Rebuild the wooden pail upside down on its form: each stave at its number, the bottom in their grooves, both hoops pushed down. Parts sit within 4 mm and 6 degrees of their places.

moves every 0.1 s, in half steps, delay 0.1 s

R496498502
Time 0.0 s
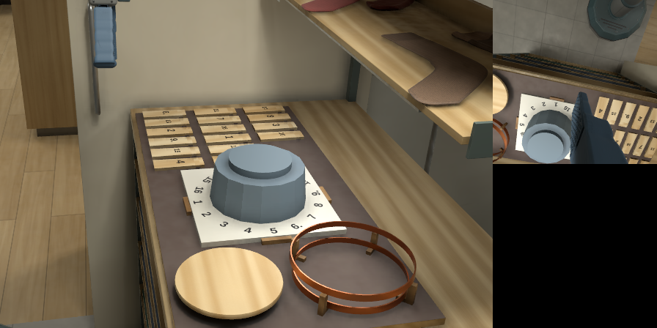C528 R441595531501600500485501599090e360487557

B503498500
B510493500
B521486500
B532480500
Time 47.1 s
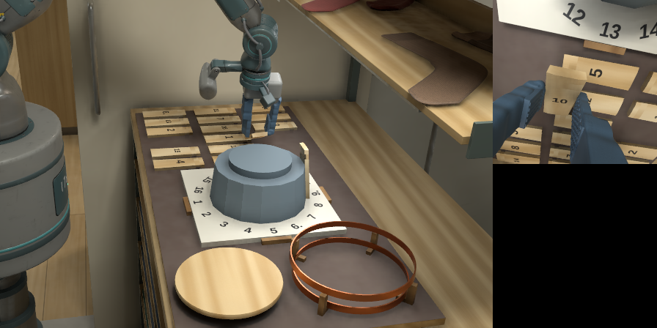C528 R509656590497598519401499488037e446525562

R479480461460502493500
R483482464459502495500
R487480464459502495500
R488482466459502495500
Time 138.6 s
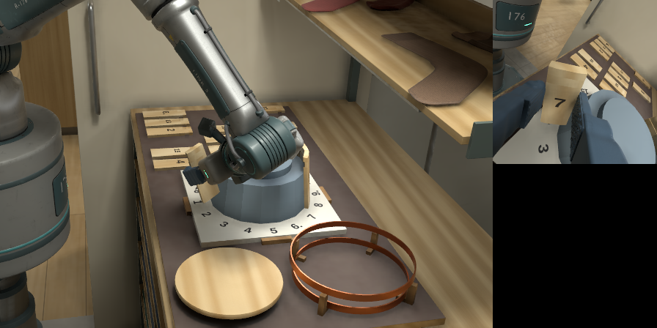C528 R491640515467554577580473553037e450542501

R572506470490536517500
R583510472490536517500
R591516475492536516500
R601524482494536516500
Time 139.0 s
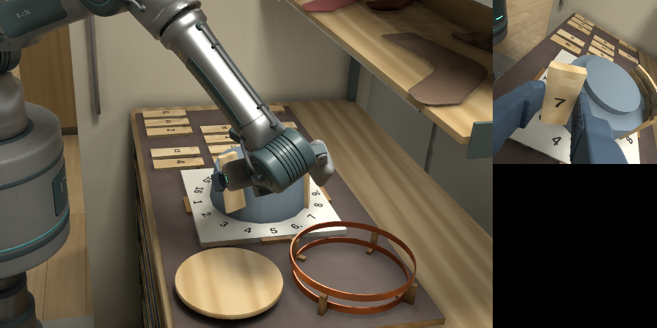C528 R507642508480556580594487533037e452550497

R604530489494536516500
R580532505497528514500
R550528516500518511500
R520516516500510506500
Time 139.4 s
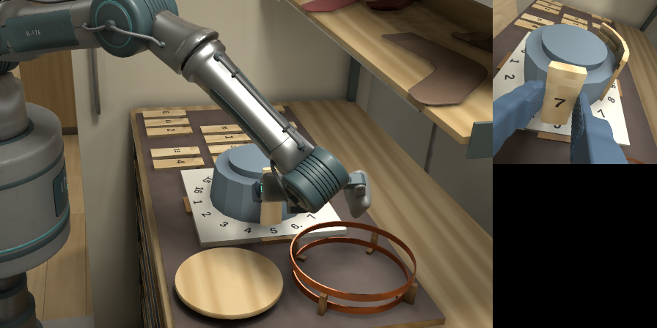C528 R525649506490556582599499513037e458565495

hold
hold
hold
hold
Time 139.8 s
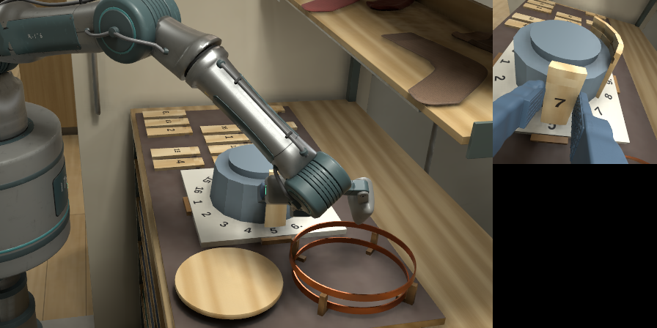C528 R527650507492556582600501509037e459567495

R493506518
R486512534499500498500
R486512534
R490506522
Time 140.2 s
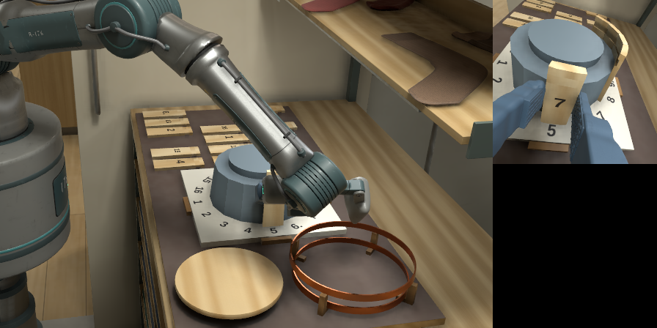C528 R526652511492556582600500509037e460565496

R495502509
R497500503500500500510
R499500503500500500508
hold
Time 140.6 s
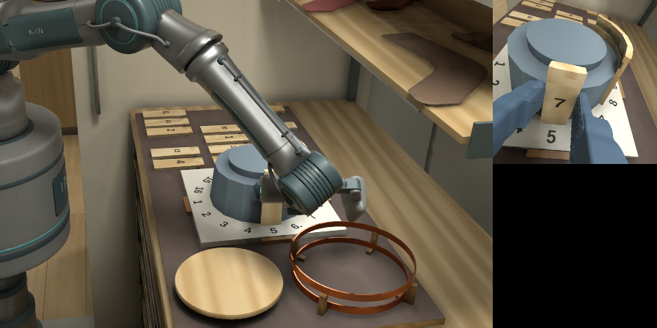C528 R525653513492556582600500510041e460564498

hold
hold
R498496501
R500496500
hold
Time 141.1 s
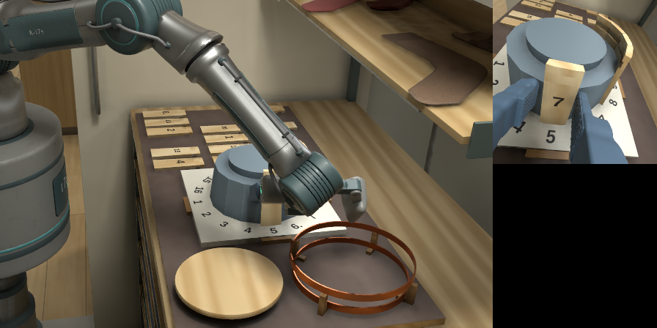C528 R525653513492556582600500510045e460564498

R500498500
R498498501
hold
hold
R500494489
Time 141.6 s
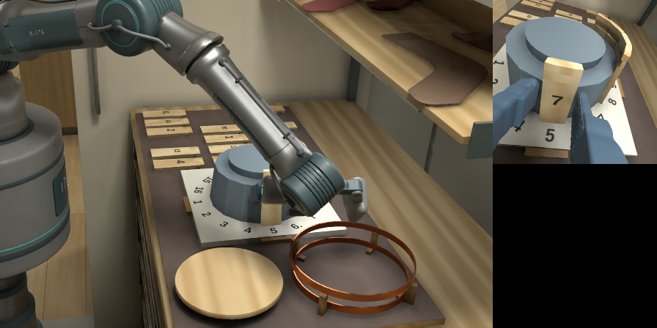C528 R526653513492556582600500510045e460565497

R503488477499498498479
R501484476496490495500
R494478485491482489500
R487470495487474484500
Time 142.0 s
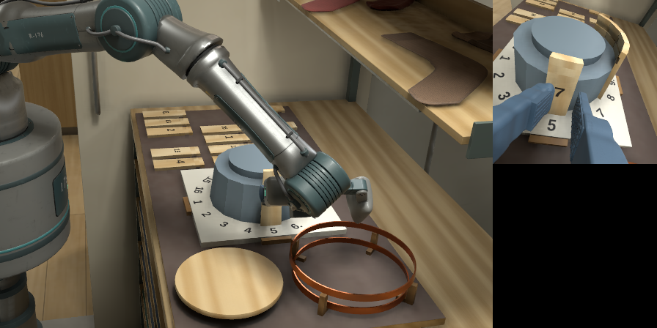C528 R526651509490558581599498514024e460567496

R481462495486470482500
R476462495486468482500
R474462494486468482500
R474460496485468485500
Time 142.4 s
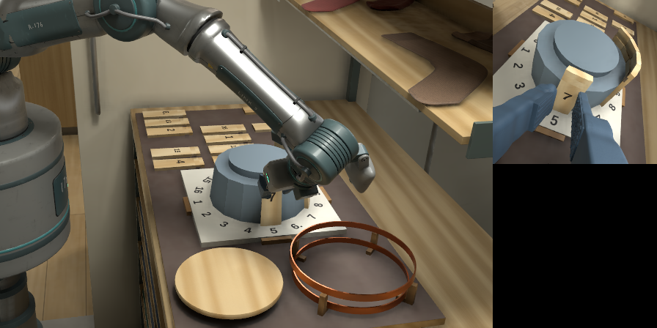C528 R523645507482567572593488534024e459560499

R472462496485468485500
R475466497484468483500
R474470496484468483500
R478472499484468483500
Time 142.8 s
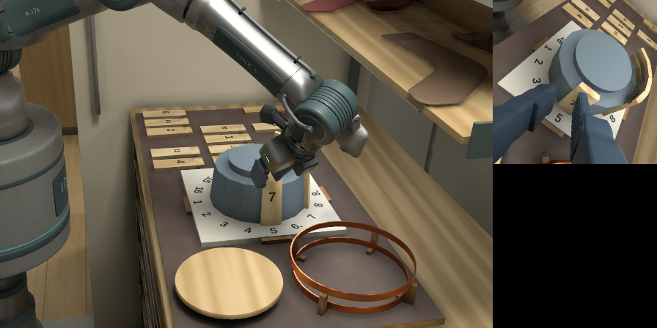C528 R518638506476577559581483555024e456549504

R482476499485468485500
R486480502485468485500
R486484504485468485500
R490488508484468483500
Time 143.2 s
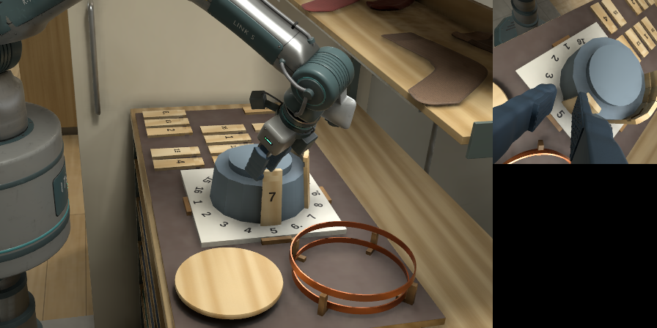C528 R515634506473585545565482574024e453540510

R493492509484468483500
R496496512484468483500
R497498514485468485500
R501500517485468485500
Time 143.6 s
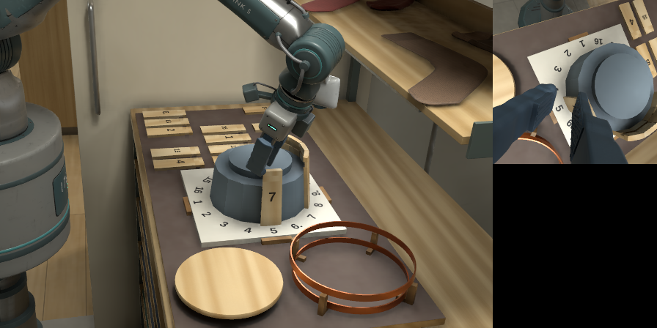C528 R515633507475592529544484588024e450532516

R502502521485470485500
R505504522486470482500
R505504522486468482500
R507506521484468483500
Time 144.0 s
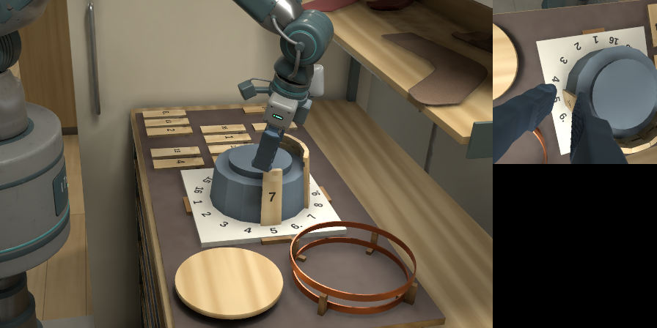C528 R516634511481597515522490597024e447527523

R507508523485468485500
R509510522485468485500
R508508518487468484500
R506506515486468482500
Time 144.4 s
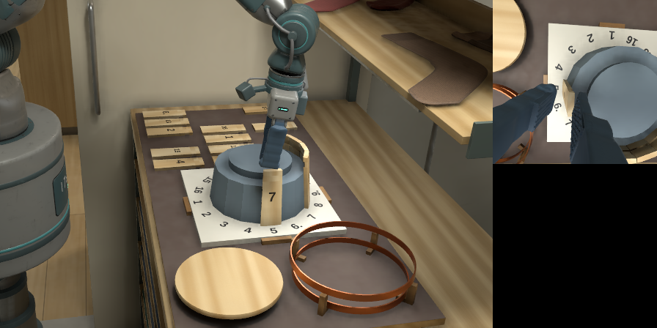C528 R518636515490599501499499600024e445523529

R505506511486470482500
R503504507488476486500
R502502504492482490500
R500498500496490495500
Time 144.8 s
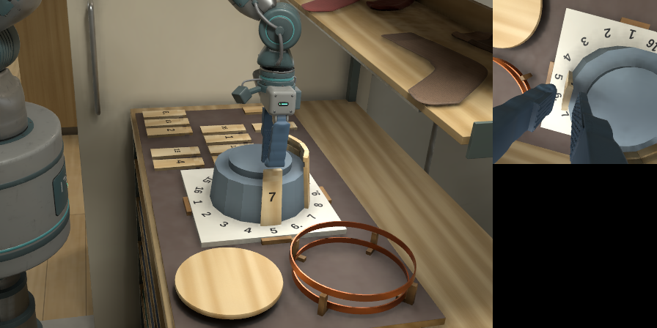C528 R519638517501600491480509598024e441519534

R498498501
hold
hold
hold
R498518496
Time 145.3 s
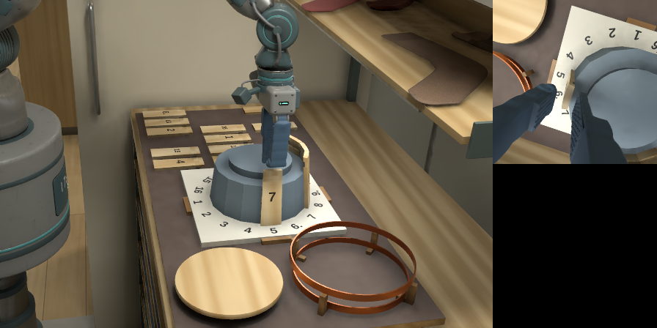C528 R520638517503599490477511597024e441518534

R500538494497502499500
R501548493
R500538496
R498522494
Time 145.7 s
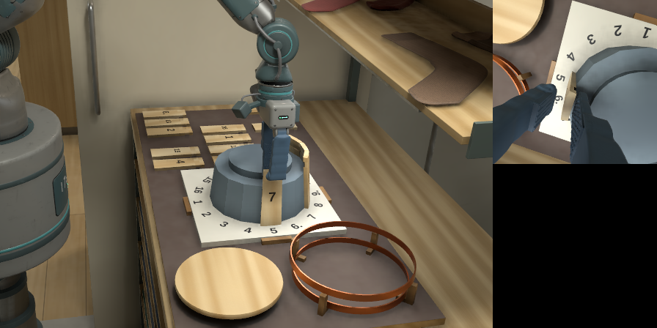C528 R520646516503599489478512597024e444521534

R498510494
hold
hold
hold
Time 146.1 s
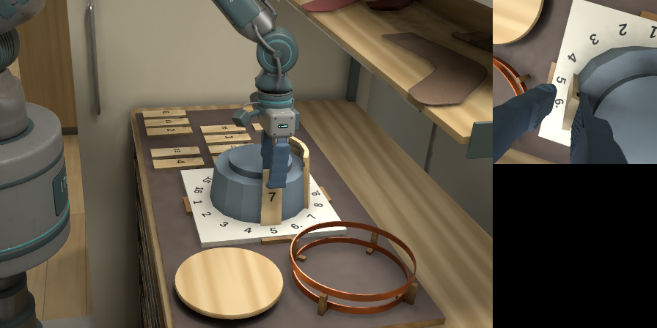C528 R520648515503599489478512597024e445523533

R498496501500500500476
hold
hold
hold
R497498503
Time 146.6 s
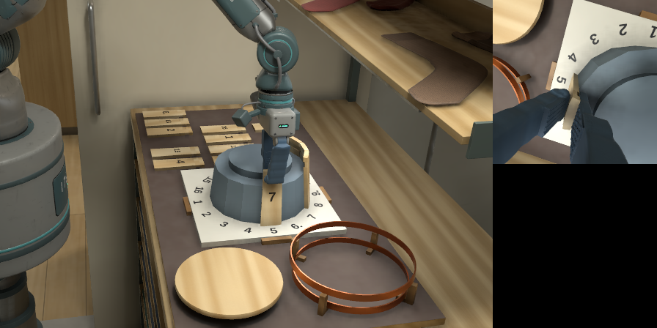C528 R520648515503599489478511597008e445523533

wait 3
R497490499
R500480496500498500500
R507472495500490500500
R512472497500478500500
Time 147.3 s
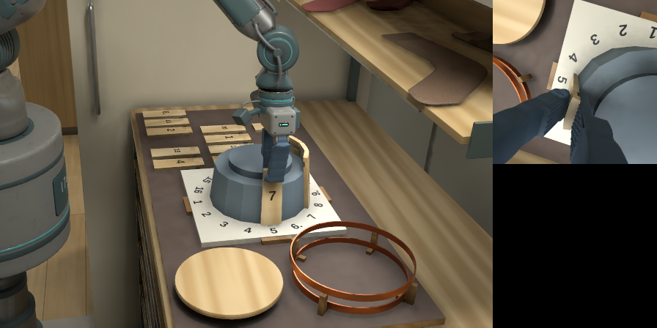C528 R520647514503599489478512597008e445522533

R524470505500470500500
R533468512500466500500
R537468517500464500500
R536472518500464500500
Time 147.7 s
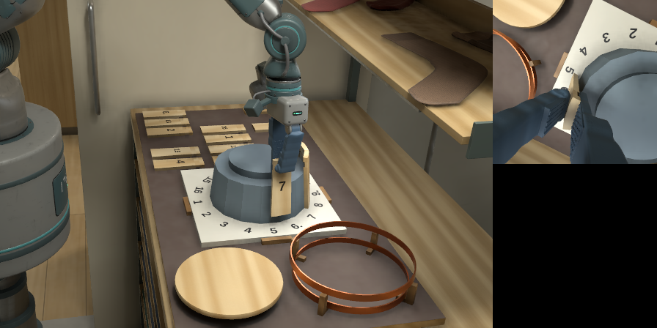C528 R525641515504599490460511591008e445522533

R528478516500464500500
R522484517500464500500
R517490515502464499500
R515494515501464497500
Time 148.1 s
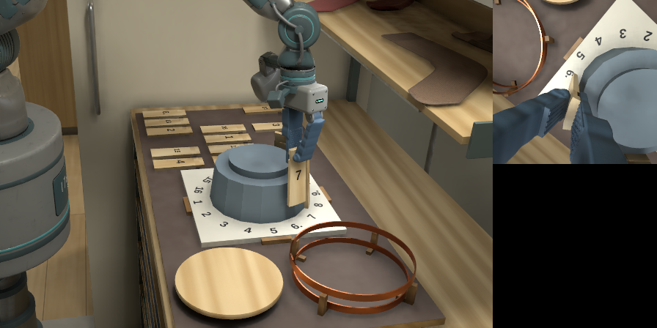C528 R532637518506599491438511578008e446523534

R515500520502464499500
R515502524500466500500
R509504522500474500500
R502504516500482500500
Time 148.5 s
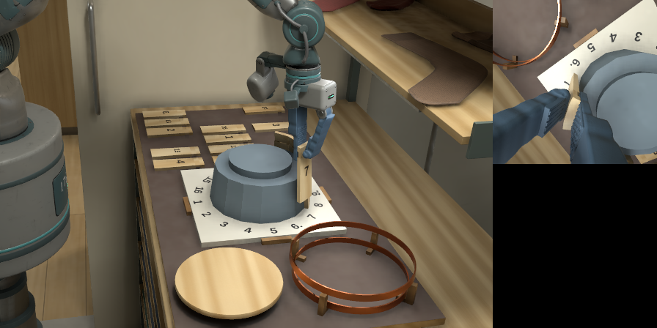C528 R535637521508599493421511560008e447525535

R498502510502490499500
hold
hold
hold
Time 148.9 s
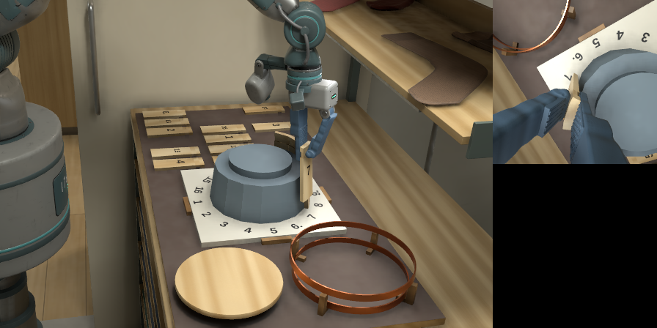C528 R536638524509599495416511553008e448525536

R496514502498500501500
R494532502
R493542503497500499500
R493536505
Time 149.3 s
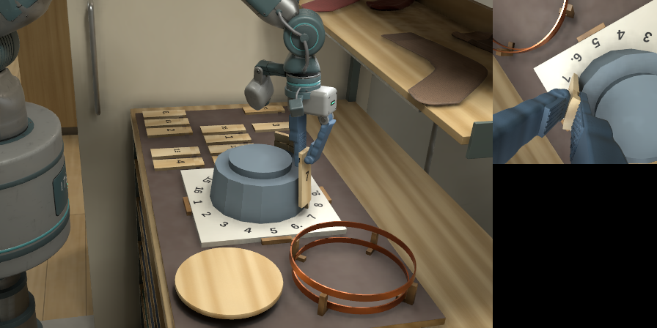C528 R536642524509599494416511553008e449526536

R490524506
R492514508
R494506507
R496502506500500500512
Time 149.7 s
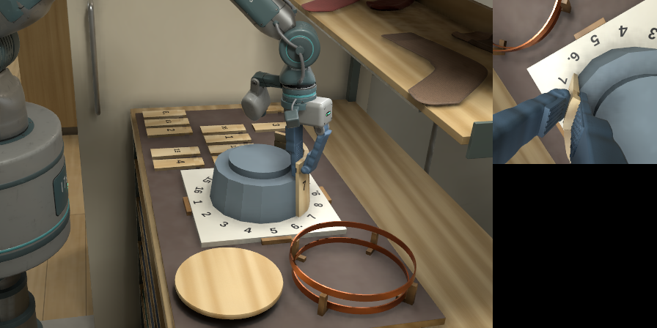C528 R535648525510599493416512553008e450528536

hold
R499498503
R498498501
hold
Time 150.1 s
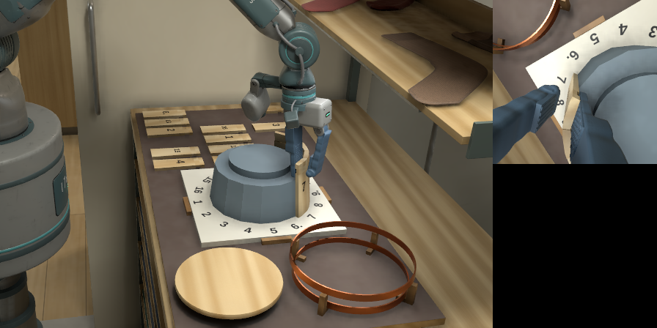C528 R535648525510599494416511553020e451528536

R496496502
R494496502
hold
R496498502
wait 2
R497486503
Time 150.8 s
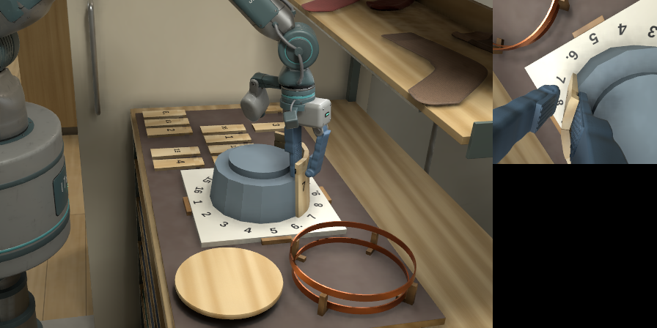C528 R534648525509599494416511553020e451528536

R495472504
R493448505
R491436504
R493434505
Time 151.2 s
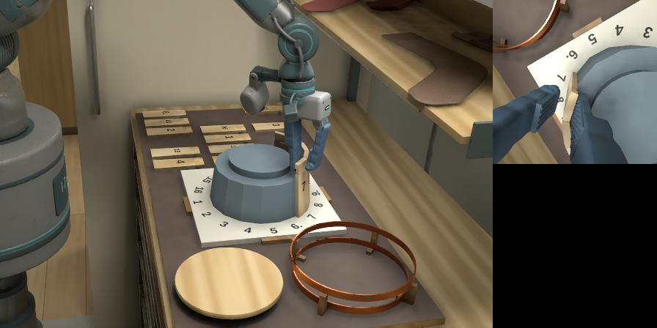C528 R534643526509599494416511553020e448526537

R495446504
R499458503
R498468501
R497480499
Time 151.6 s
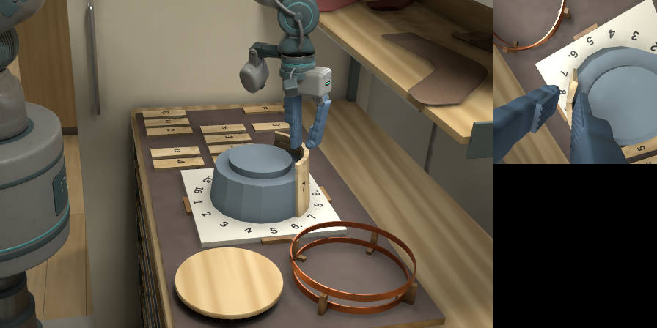C528 R533632526510599494416512553020e444521538

hold
R498498501
hold
hold
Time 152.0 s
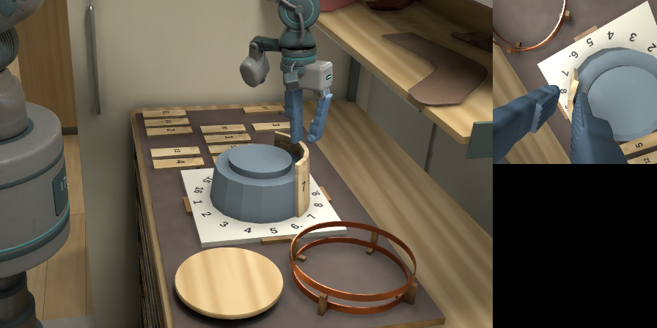C528 R533630526510599494416512553020e443520538

B496501500
B486505500
B471511500
B457517500
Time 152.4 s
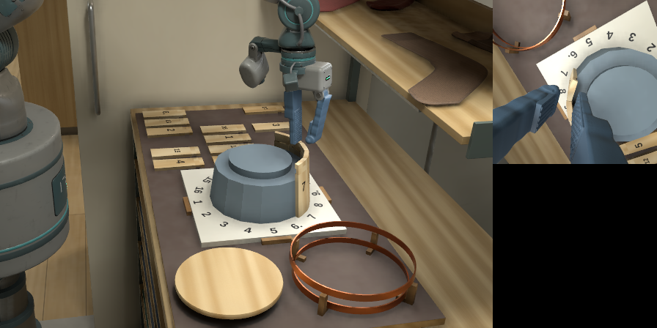C528 R532631526509599494416511553020e441520538

B448520500
B445521500
B449519500
B458516500
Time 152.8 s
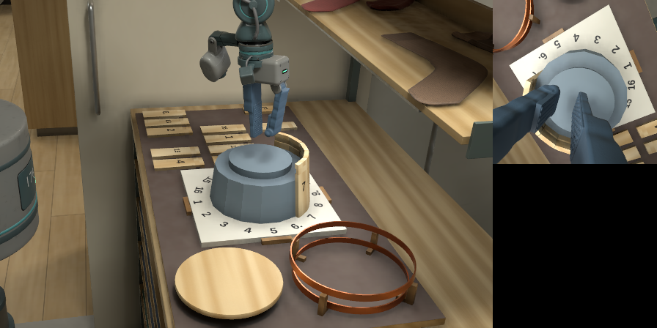C528 R511630531510599493416512553020e421520542

B471511500
hold
hold
hold
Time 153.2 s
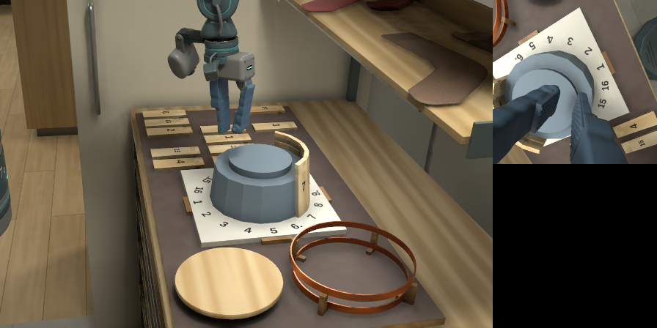C528 R497630534510599493416512553020e408521545

hold
R491492499500500500500
hold
hold
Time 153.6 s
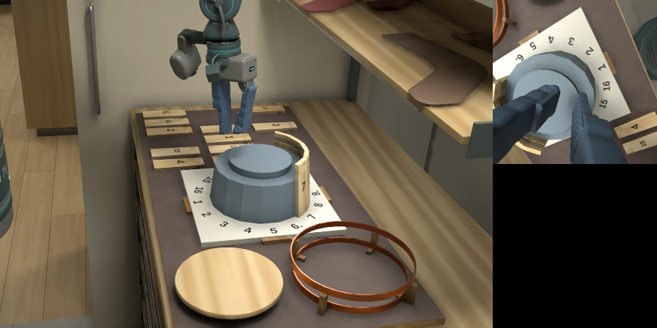C528 R498630533509599494416511553020e408520545

hold
R497498497496496491514
R496498491493490483500
R491500480487486475500
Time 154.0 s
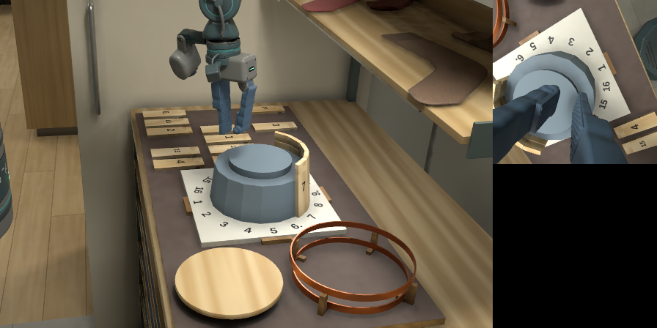C528 R498630533511599493416513552020e408520545

R489504470485484469500
R485510459486482467500
R481512449488480466500
R475516441488478466500
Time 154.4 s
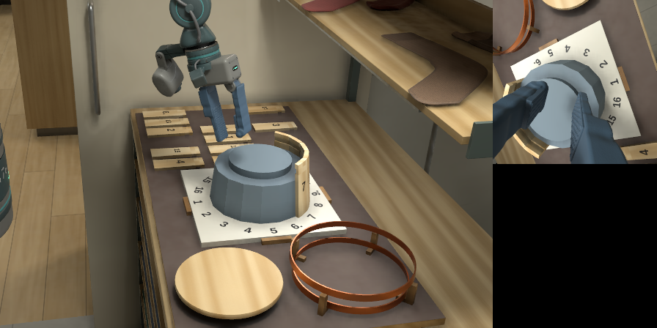C528 R497632527531594486415534540034e400514544

R474516437488478466500
R471516432491480467500
R471514430495480467500
R467516421497480467500
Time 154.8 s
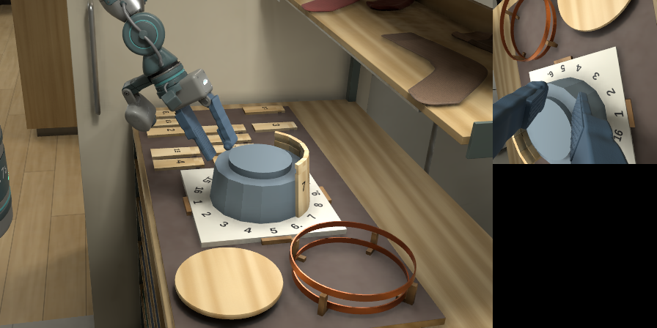C528 R492635515554583486421556524034e395511538

R466518414499478466500
R465520406502480464500
R464522404504480464500
R465522402503482462500
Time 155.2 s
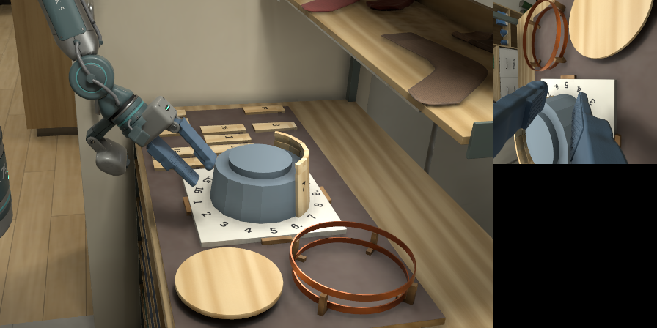C528 R485640497573568495433573513034e394514523

R466522399503482462500
R468522398502482462500
R468524398500480463500
R472528401495480463500
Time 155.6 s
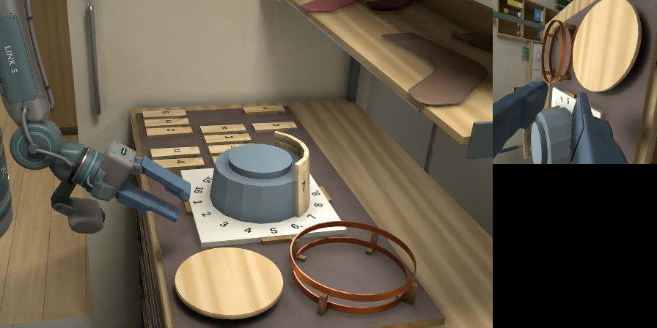C528 R478645477588547507453588507034e394527498

R473530405493480464500
R480528426492482471500
R488524451494486481500
R495512478495492489500
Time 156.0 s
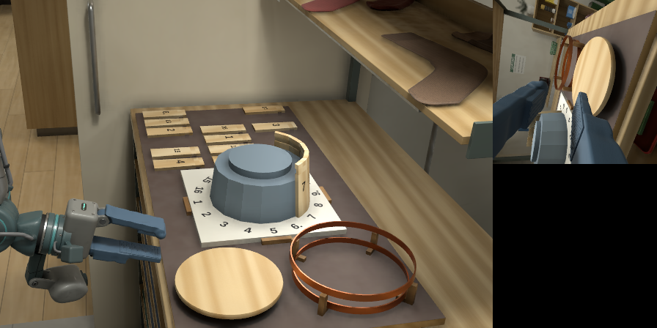C528 R473652458595526519474597498034e390548477

hold
R498496501
hold
hold
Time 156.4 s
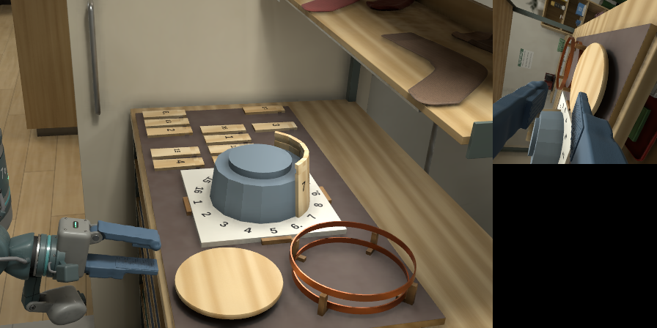C528 R472653455595521522479598495034e389553473

hold
hold
R498496501
R500496500
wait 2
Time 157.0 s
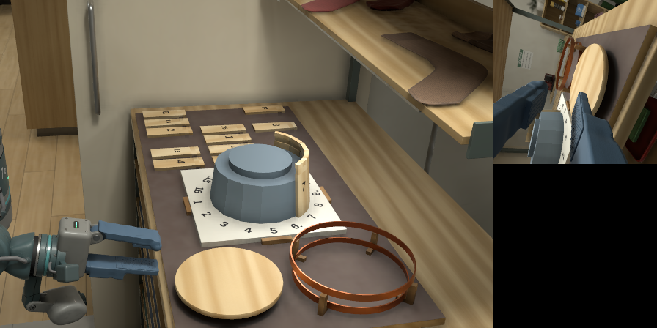C528 R473653455595522522479598495034e389553473

hold
R502530506502500490500
R508560510504500479500
R515574511507500475500
R521554509504500479500
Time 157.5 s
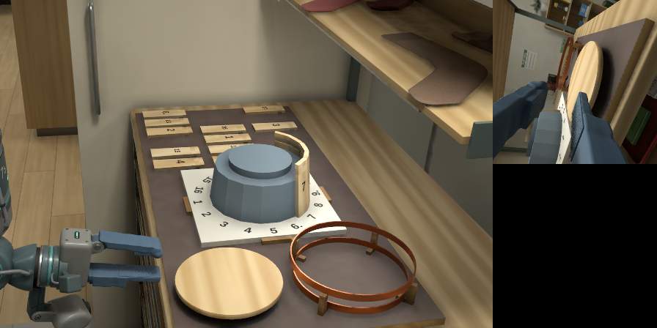C528 R474659455596515523485599497034e391561471

R528530510503502486500
R536512513
R542500513
R540498512499500498500
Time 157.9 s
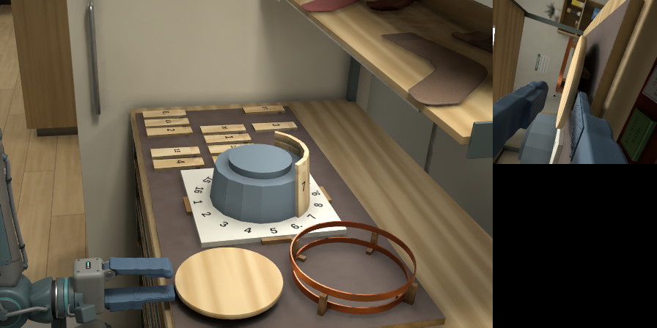C528 R480668457597504523496600499034e397576469

R525496507500500496500
R508494503502500495466
R498492501502500495500
hold
